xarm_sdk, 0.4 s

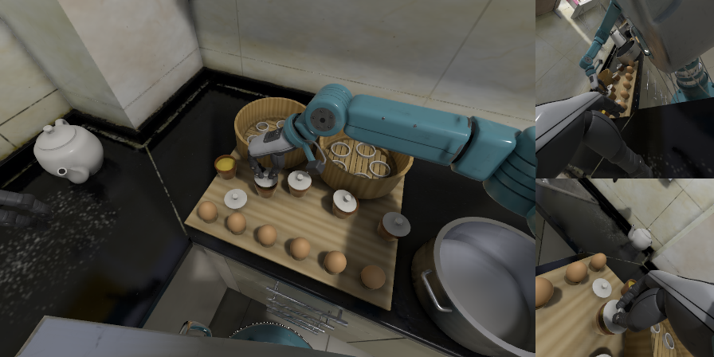R 480 49 88, 0 0 -100, 18 98 0, 7, tips 16 35 125, 21 57 126, 4 57 125. L 241 412 211, 1 0 -100, -37 93 0, 96, tips 15 12 123, 21 -106 124, 4 -106 125. Base. Head 6 54. Camera 147 8 534, 58 6 -81, 11 -99 0
right.set_servo_cartesian([480.3, 49.5, 87.6, 179.8, 0.0, 169.8])
right.set_gripper_position(64)
right.move_thumb(15.5, 34.8, 124.7)
right.move_index(20.7, 57.0, 125.8)
right.move_middle(3.7, 57.2, 125.3)
left.set_servo_cartesian([241.2, 412.1, 210.9, -179.7, 0.2, -158.6])
left.set_gripper_position(850)
left.move_thumb(15.1, 12.0, 123.1)
left.move_index(21.2, -105.6, 124.2)
left.move_middle(4.1, -106.2, 125.3)
base.move(0.0, 0.0, 0.0)
head.move(6.4, 54.3)

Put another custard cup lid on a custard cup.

right.set_servo_cartesian([477.8, 50.4, 72.0, 179.8, 0.0, 169.8])
right.set_gripper_position(0)
right.move_thumb(15.5, 39.3, 123.7)
right.move_index(20.7, 53.5, 124.8)
right.move_middle(3.8, 55.2, 124.7)
left.set_servo_cartesian([241.1, 411.9, 210.9, -179.7, 0.2, -158.6])
base.move(-0.2, -0.2, 0.0)
